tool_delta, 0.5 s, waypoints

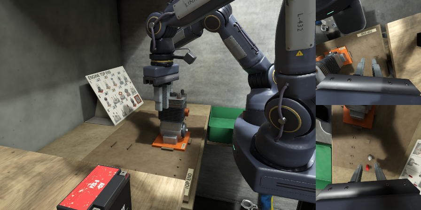R 44 262 1044, 0 100 -1, -100 0 0, 35. L 10 191 577, 0 100 0, -63 0 -78, 21. Base. Camera 1242, 0 31 95, 100 1 0

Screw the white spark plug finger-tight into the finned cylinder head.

R483507604500499473500 L500500500500500500500 B500500500
